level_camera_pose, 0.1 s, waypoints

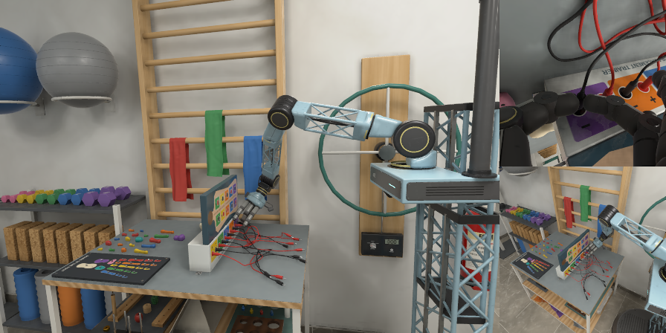R -58 528 1576, -56 77 -31, -7 -41 -91, 4, tips 0 -17 158, 30 94 176, 0 11 162, -30 95 176. Camera 1394, -1 15 99, 100 4 0
R486632644444577469493459409004t500500500i500500500m500500500r500500500

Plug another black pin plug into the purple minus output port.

R484632643443577469493459409000t500520487m500468474r500499500
